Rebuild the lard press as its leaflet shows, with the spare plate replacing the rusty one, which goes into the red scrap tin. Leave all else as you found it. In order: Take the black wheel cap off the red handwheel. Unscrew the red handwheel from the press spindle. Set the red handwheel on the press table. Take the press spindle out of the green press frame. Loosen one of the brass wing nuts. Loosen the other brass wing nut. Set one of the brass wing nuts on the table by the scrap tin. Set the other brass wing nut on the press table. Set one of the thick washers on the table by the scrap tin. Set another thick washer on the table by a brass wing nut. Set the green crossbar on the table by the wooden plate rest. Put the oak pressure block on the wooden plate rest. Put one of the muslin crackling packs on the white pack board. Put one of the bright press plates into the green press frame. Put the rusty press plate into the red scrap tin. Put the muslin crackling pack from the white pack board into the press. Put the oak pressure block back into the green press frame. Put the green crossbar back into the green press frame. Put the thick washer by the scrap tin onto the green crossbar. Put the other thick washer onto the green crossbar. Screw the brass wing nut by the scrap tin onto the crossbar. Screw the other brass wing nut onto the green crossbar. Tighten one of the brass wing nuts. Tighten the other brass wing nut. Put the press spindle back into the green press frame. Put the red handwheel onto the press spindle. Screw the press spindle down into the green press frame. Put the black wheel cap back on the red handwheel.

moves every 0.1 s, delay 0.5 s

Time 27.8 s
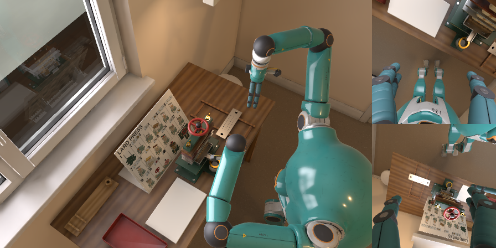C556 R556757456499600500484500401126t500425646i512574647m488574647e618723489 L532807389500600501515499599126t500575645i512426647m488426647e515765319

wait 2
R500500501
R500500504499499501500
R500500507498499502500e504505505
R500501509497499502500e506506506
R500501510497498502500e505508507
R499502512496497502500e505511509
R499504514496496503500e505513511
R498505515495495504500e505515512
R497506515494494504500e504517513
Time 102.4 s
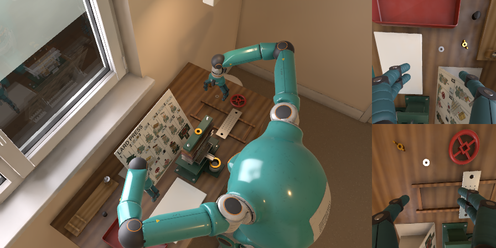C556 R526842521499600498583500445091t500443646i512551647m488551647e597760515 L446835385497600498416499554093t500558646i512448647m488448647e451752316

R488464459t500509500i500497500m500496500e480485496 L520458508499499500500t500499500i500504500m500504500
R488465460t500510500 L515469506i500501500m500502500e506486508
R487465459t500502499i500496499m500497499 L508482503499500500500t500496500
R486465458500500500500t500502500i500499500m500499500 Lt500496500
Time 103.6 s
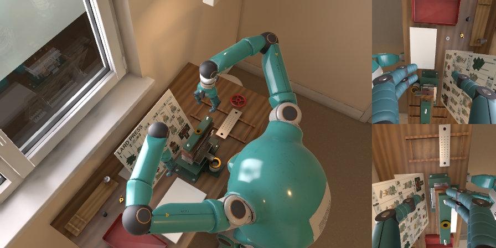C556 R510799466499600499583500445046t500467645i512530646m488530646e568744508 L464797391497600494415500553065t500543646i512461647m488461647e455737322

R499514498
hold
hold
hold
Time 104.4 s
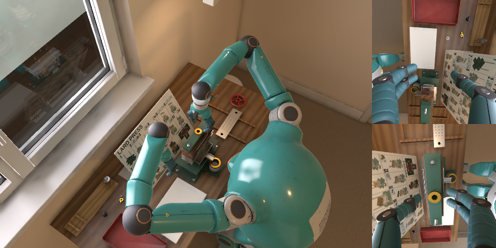C556 R503803446500600499583500445049t500466646i512533646m488533646e553742501 L464797391497600494415500553066t500542646i512459647m488460647e455738322

R500516500
R500508500
hold
hold
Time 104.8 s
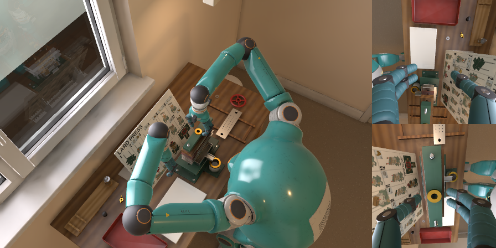C556 R501808443500600499583499445049t500466646i512533646m488533646e549745500 L464797391497600494415500553066t500542646i512459647m488460647e455738322

Rt500505499i500496500m500496500
Rt500506499
Ri500495500m500496500
R500500500500501500500t500505500i500496500m500496500
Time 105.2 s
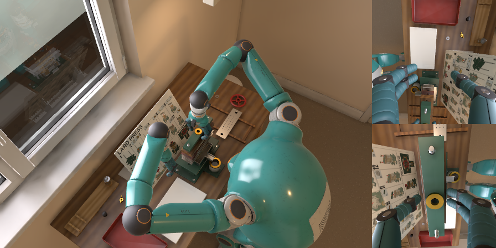C556 R501813443500600499583499445049t500466646i512533646m488533646e548747500 L464797391497600494415500553066t500542646i512459647m488460647e455738322

Rt500504500i500496500m500496500
Rt500504500i500496500m500496500
Rt500504500i500496500m500496500
Rt500499500i500501500m500501500
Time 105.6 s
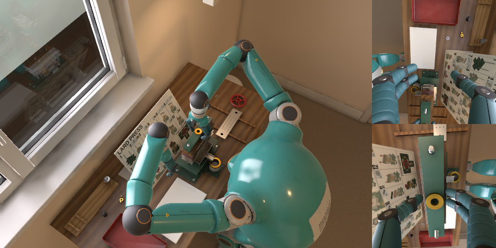C556 R501813443500600499583500445041t500471645i512529646m488529646e548747500 L464797391497600494415500553066t500542646i512459647m488460647e455738322

Rt500511497i500491498m500491498
Rt500524490i500482494m500482494
R500499500t500532484i500474490m500474490
R500490500m500475491
R500480500t500531485i500474491m500474491
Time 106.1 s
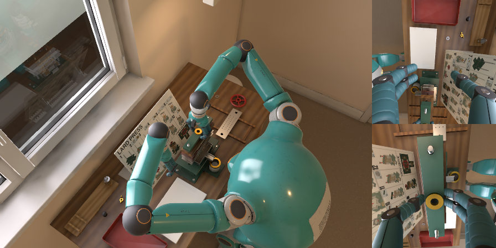C556 R501813443500600499583500444033t500476645i512525646m488526646e548747500 L464797391497600494415500553066t500542646i512459647m488460647e455738322

R500472499i500474490
R500467501m500474490e507485497
R498469509e511486500
R496475519e514492504
R495485535e518501510
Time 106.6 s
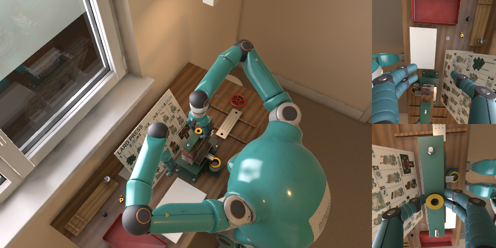C556 R501810443500600499583499444029t500478644i512524646m488525646e549746500 L464797391497600494415500553066t500542646i512459647m488460647e455738322

R493491548e521506513
R491496554e521508513
R491499555e519509512
R491499555e516507509
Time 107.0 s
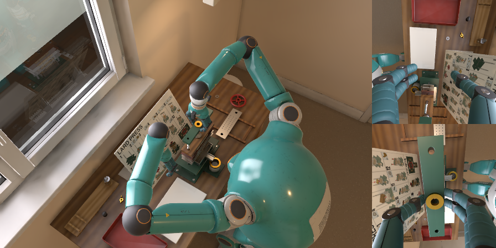C556 R501799447500600499583500444029t500478644i512524646m488524646e553741500 L464797391497600494415500553066t500542646i512459647m488460647e455737322

R492500555
R492501555
R491499555
R491500554
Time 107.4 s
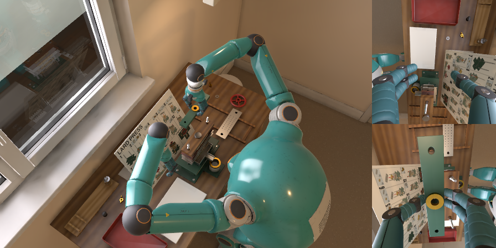C556 R497797469500600498583499444029t500478644i512524646m488524646e562745506 L464797391497600494415500553066t500542646i512459647m488460647e455737322

R491500554501499500500
R491499552
R492500548
R494502535
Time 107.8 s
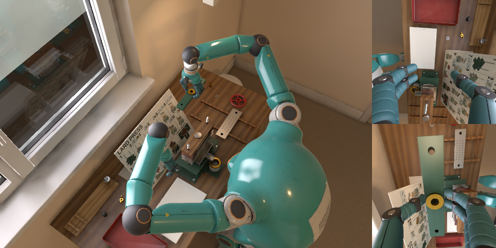C556 R494798494500600499583499444029t500478644i512524646m488524646e566749509 L464797391497600494415500553066t500542646i512459647m488460647e455737322

R496507521
R498521511
R499537507e501513504
R499548505e500518505
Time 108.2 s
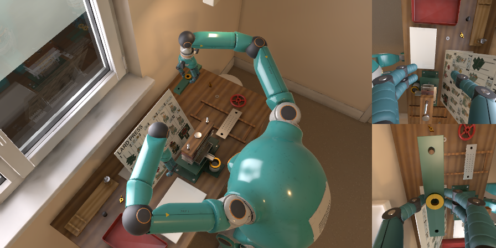C556 R490800517500600499583499445029t500478644i512524646m488524646e563752509 L464797391497600494415500553066t500542646i512459647m488460647e455737322

R499551505e499521505
R499553505e497523504
R499551506e496521502
R499552505e494523501
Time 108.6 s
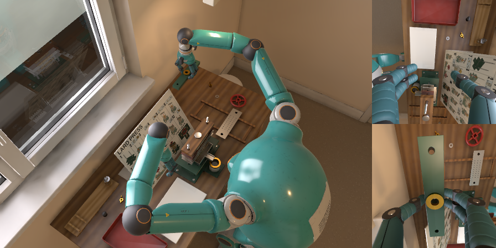C556 R489810524500600499583500445029t500478644i512524646m488524646e562757510 L464797391497600494415500553066t500542646i512459647m488460647e455737322

R499554505e493527500
R499554505e491527498
R499550505e491527497
R500543503e492523496
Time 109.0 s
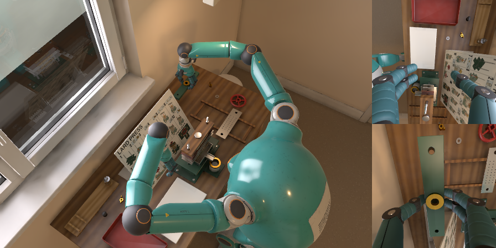C556 R488834527500600500583500445029t500478644i512524646m488524646e561766512 L464797391497600494415500553066t500542646i512459647m488460647e455738321

R501535501e493520497
R499515500e496509498
R501503499e499501500
R500495500
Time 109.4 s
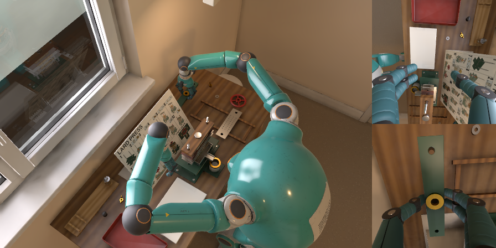C556 R488858529500600500583500445029t500478644i512524646m488524646e557779511 L464797391497600494415500553066t500542646i512459647m488460647e455737322

hold
hold
hold
hold
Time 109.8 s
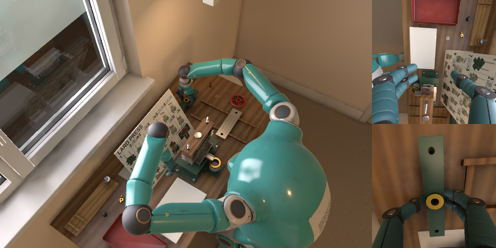C556 R488868530500600500583500445029t500478644i512524646m488524646e555784510 L464797391497600494415500553066t500542646i512459647m488460647e455737322

R500496499
hold
R500496500
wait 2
R499504500499500500500
R498510500498500499500
R499513500
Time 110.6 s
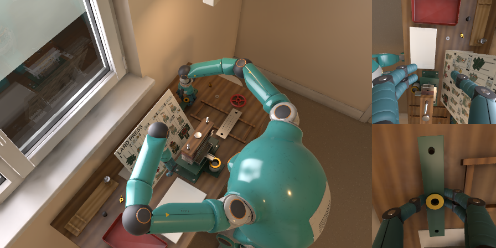C556 R488868530500600500583500445029t500478644i512524646m488524646e555784510 L464797391497600494415500553066t500542646i512459647m488460647e455737322

R499512500t500523491i500480493m500480493
Rt500508497i500493498m500493498
Rt500499500i500501500m500501500
R501500499t500498500i500502500m500502500
R501498499t500497500i500503500m500503500
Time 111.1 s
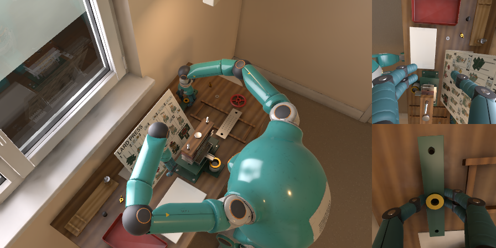C556 R488872530501600498583498445029t500478644i512524646m488524646e553787508 L464797391497600494415500553066t500542646i512459647m488460647e455737322

R501493500t500497500i500504500m500504500
R500488500t500494500i500504500m500504500
R500483500
R500478499
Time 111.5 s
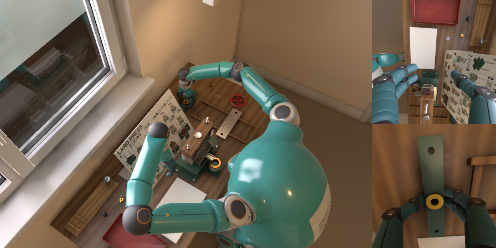C556 R488874530501600498583499445033t500476645i512526646m488526647e552788508 L464797391497600494415500553066t500542646i512459647m488460647e455737322

R502468494i500501500
R503459486t500499501
R505456479
R506456473t500495500i500505500m500505500
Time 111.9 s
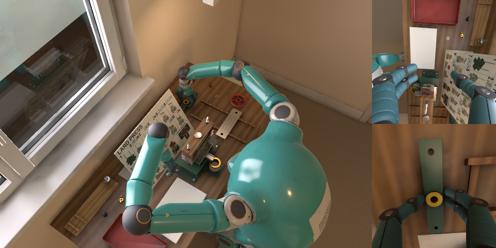C556 R488870530501600498583498445042t500471645i512530646m488530647e554785509 L464797391497600494415500553066t500542646i512459647m488460647e455737322

R506458470t500489500i500511500m500511500
R506457469
R506458469i500507500m500507500e510476500
R506458469500500500500e506474498
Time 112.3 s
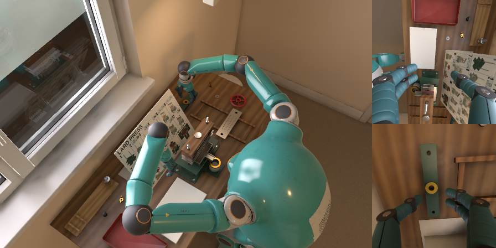C556 R489855526501600499583499445045t500468645i512531646m488531647e559775512 L464797391497600494415500553066t500542646i512459647m488460647e455737322

R506459468e506479498
R506459467e503480497
R507461466
R506461464
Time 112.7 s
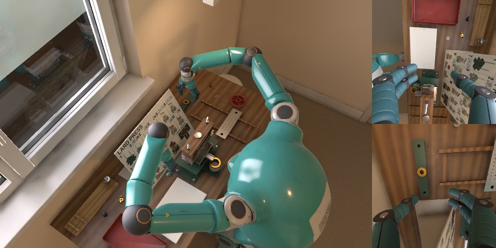C556 R491837512500600499583499445064t500458646i512540647m488540647e565765513 L464797391497600494415500553066t500542646i512459647m488460647e455737322

R507465461
R508469459
R508475456500500500500
R509480453
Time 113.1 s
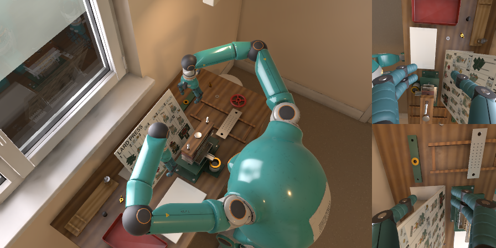C556 R494819498500600499583499445067t500457646i512542647m488542647e567755511 L464797391497600494415500553066t500542646i512459647m488460647e455737322

R509486451
R510492449
R510498449e482489488
R509504453499501500500e482489487
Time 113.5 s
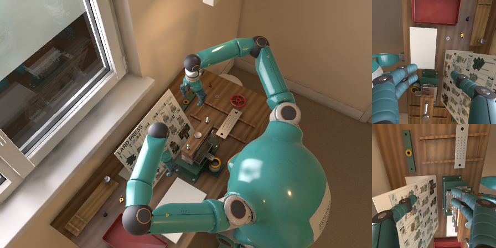C556 R497804481500600499583499445067t500457646i512542647m488542647e565749509 L464797391497600494415500553066t500542646i512459647m488460647e455737322

R506512466e484497491
R504519479
R502524491
R501525498
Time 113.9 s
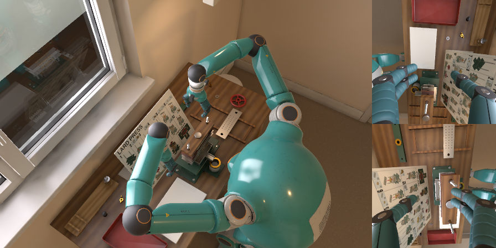C556 R501799459500600499583500445067t500457646i512542647m488542647e559744504 L464797391497600494415500553066t500542646i512459647m488460647e455737322

R500516500
R500506500
hold
hold
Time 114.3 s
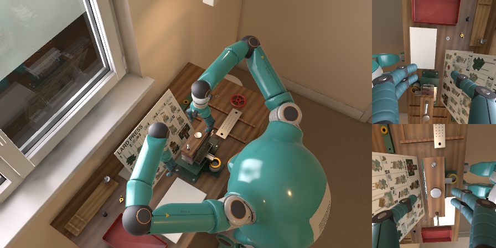C556 R503805446500600499583499444067t500457646i512542647m488542647e553745502 L464797391497600494415500553066t500542646i512459647m488460647e455737322

R496508494
R493516489
R494522492501499500500
R498523497
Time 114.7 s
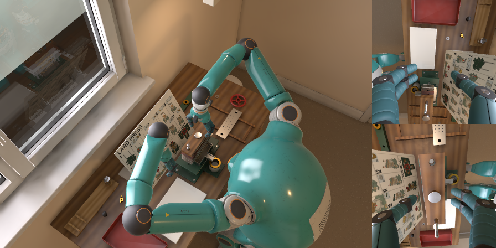C556 R503811446500600498583499444067t500457646i512542647m488542647e552747502 L464797391497600494415500553066t500542646i512459647m488460647e455737322

R500517499
R500508500
hold
hold
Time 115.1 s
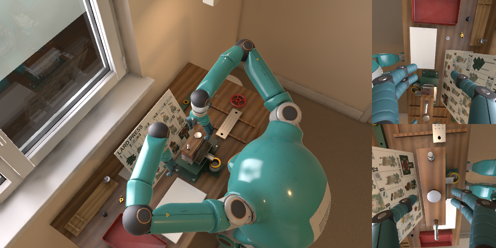C556 R502815443500600498583499444067t500457646i512542647m488542647e548749501 L464797391497600494415500553066t500542646i512459647m488460647e455737322

Rt500504500i500496500m500496500
Rt500505500i500495500m500495500
Rt500505500i500495500m500495500
Rt500505500i500495500m500495500
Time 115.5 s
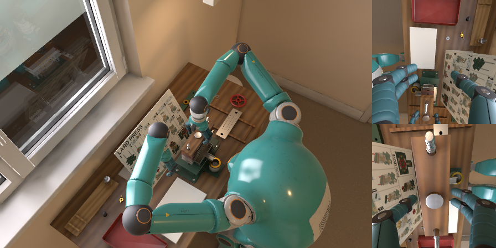C556 R501821443500600499583500445067t500457646i512542647m488542647e546752501 L464797391497600494415500553066t500542646i512459647m488460647e455737322

Rt500505500i500495500m500495500
Rt500505500i500495500m500495500
Rt500501500i500499500m500499500
Rt500509498i500493499m500493499
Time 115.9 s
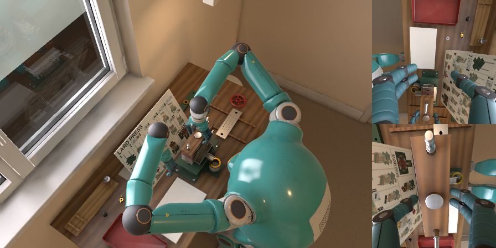C556 R501821443500600499583500445059t500461646i512538647m488538647e546752501 L464797391497600494415500553066t500542646i512459647m488460647e455737322

Rt500518495i500486497m500486497
Rt500525493i500481496m500481496
R500498500
R500489500t500524493i500480495m500480495
R500478500
R500471500e507483498
R500468500 L502500502
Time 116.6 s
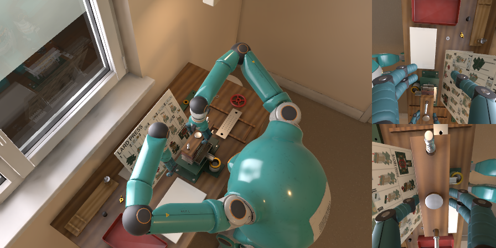C556 R501821443500600499583500445050t500466645i512534646m488534647e546752501 L464797391497600494415500553066t500542646i512459647m488460647e455737322

R500467500 L510501513
R501469502 L519501525
R503473509 L526501536
R506478518 L530501541
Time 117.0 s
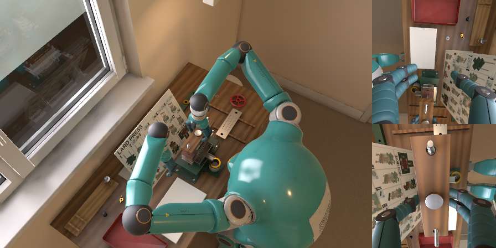C556 R501814443500600499583500445050t500467645i512534646m488534646e548748501 L464797391497600494415500553066t500542646i512459647m488460647e455737322

R511485533 L532502543e507490550
R515492545 L532501542e511491550
R517498551 L532501543e513493548
R517500552 L532501543
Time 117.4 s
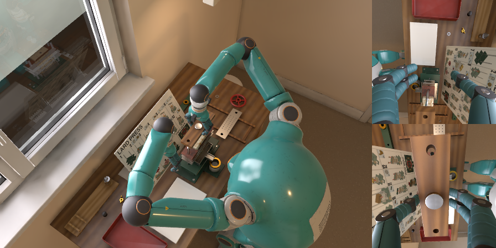C556 R502800444500600499583500445050t500467645i512534646m488534646e552742500 L471797401497600494415500553066t500542646i512459647m488460647e454735333

R518501552e543506512 L532503542
R518501552 L531505541501500499500
R516501548 L528509537
R514502542 L523515531501500500500
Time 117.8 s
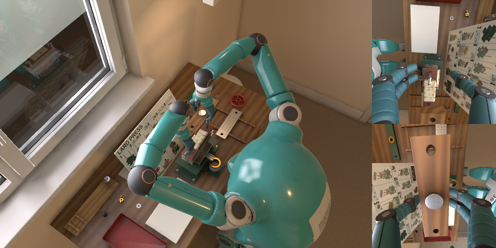C556 R508796462499600499583500445050t500467645i512534646m488534646e567744507 L485798420497600494415501553066t500542646i512459647m488459647e459732355

R510506529 L514522519
R506513516 L506528507
R503527511 L501531501
R503540511 L499529500
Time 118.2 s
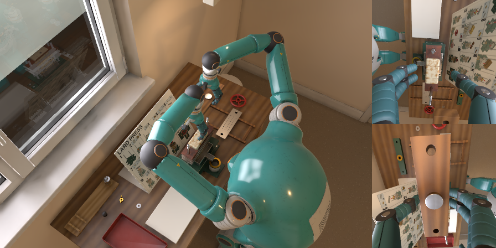C556 R515797484499600499583500445050t500467645i512534646m488534646e584747512 L498800437498600494415501553066t500542646i512459647m488459647e467732375

R504548513 L500517500
R505552514e505512503 L500506500
R505552513
R505552512501499500500
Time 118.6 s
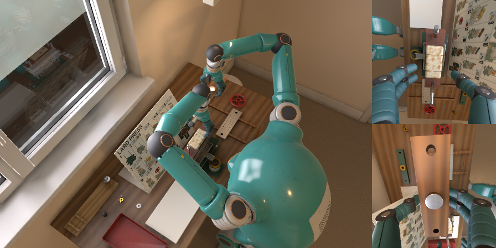C556 R519804494500600499583500445050t500467645i512534646m488534646e590751513 L502811442497600494415501553066t500542646i512459647m488459647e468738383

R505552513
R504553513
R504553512
R504551510e494516503
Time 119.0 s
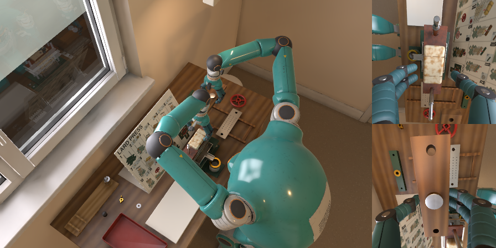C556 R521826500500600499583500445050t500467645i512534646m488534646e593757515 L502815443498600495415501553066t500542646i512459647m488459647e468740383

R503544506e491515502
R501534503e493514502
R500519501e495508501 Le501498500
R500506500
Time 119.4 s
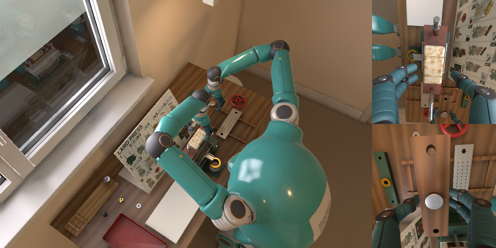C556 R523849505500600500584500445050t500467645i512534646m488534646e591765516 L502816443498600495415501553066t500542646i512459647m488459647e468740383

R499498501500500501500
hold
hold
R501505502 L501509500
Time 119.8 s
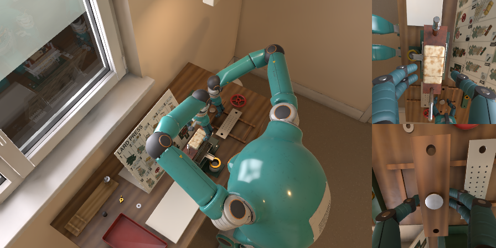C556 R524865507501600500584500445050t500467645i512534646m488534646e588771517 L502816442498600494415501553066t500542646i512459647m488459647e468740383

R502512503 L502519500
R502515502 L501525500
R501512501t500518495i500485497m500485497 L500523500
R500506500t500506499i500495499m500495499 L500516500
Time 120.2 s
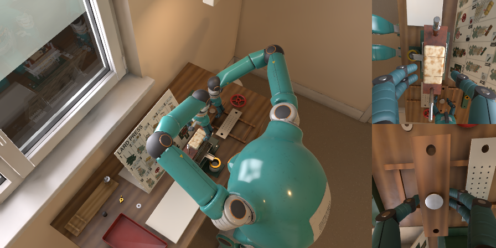C556 R523865507500600500584500445050t500467645i512534646m488534646e588770517 L502816443498600495415501553066t500542646i512459647m488459647e468739383

Rt500499500i500501500m500501500 L500508500t500496500i500504500m500504500
R500500500t500498500i500502500m500502500 Lt500495500i500505500m500505500
R500498500t500497500i500503500m500503500 L500501500t500495500i500505500m500505500
R500493500t500496500i500504500m500504500 Lt500495500i500505500m500505500
